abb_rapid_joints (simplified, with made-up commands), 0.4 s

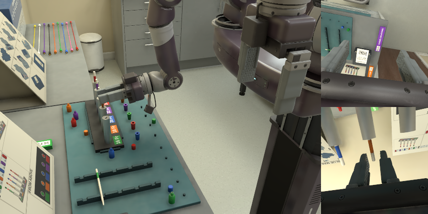R joints 2 39 83 69 1 -92 0, 474 -206 155, 98 -5 -18, 5 100 0, 24. L joints 22 -7 1 137 0 50 -22, 269 275 406, 0 1 -100, 0 100 1, 94. Torso joints 916. Base. Camera 556 636 644, -26 -80 -54, -95 30 1
T_ROB_R: MoveAbsJ [2.1,39.4,83.2,69.4,0.7,-91.9,0.4], v10, fine, tool0;
T_ROB_R: g_MoveTo 23.7;
T_ROB_L: MoveAbsJ [22.2,-7.4,0.7,137.0,-0.5,49.6,-21.9], v10, fine, tool0;
T_ROB_L: g_MoveTo 94.0;
Set_torso [916.0];
Set_base [0.0,0.0,0.0];

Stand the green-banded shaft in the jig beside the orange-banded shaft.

T_ROB_R: MoveAbsJ [-1.2,24.4,78.9,84.0,0.3,-76.9,8.9], v150, fine, tool0;
T_ROB_L: MoveAbsJ [22.2,-7.3,0.7,136.9,-0.5,49.6,-21.9], v10, fine, tool0;
Set_base [-0.1,0.0,0.0];
